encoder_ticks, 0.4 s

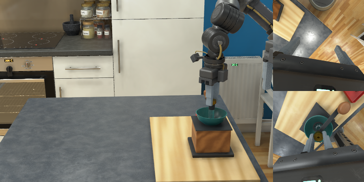R joints -31 137 40 129 -63 28 47, 406 -341 1102, 0 -1 -100, -89 -46 0, 26. L joints 159 -5 -138 94 -26 65 -162, 457 26 1259, 0 0 -100, 0 100 0, 110. Torso joints 737. Camera 1205 770 1623, -40 -85 -34, -90 43 -2
1699,3602,2501,3515,1332,2369,2579,26,3852,1990,481,3116,1757,2783,206,110,737

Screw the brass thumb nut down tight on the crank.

1696,3595,2506,3516,1327,2365,3122,0,3852,1990,481,3115,1757,2783,206,110,736
